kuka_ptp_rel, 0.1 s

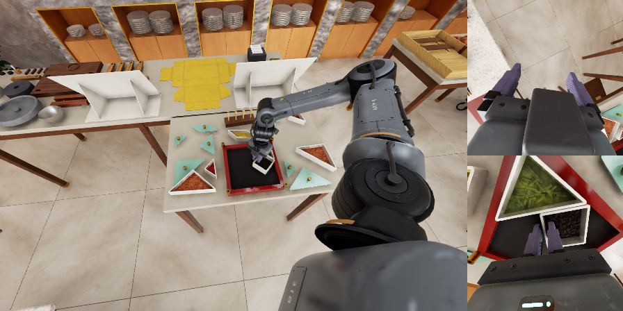R joints 77 89 -109 111 -60 -11 28, 302 -494 49, 0 0 -100, -99 16 0, 15. L joints 55 -1 -2 63 2 -87 1, 774 227 284, 50 0 -87, 0 -100 0, 94. Torso joints 455. Base. Head -61 58. Camera 193 -60 774, 25 -46 -85, -88 -48 0

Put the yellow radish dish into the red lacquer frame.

R: PTP_REL {A1 0.63, A2 0.73, A3 0.95, A4 0.86, A5 -1.62, A6 0.25, A7 0.32}
R: GRIP(20.3)
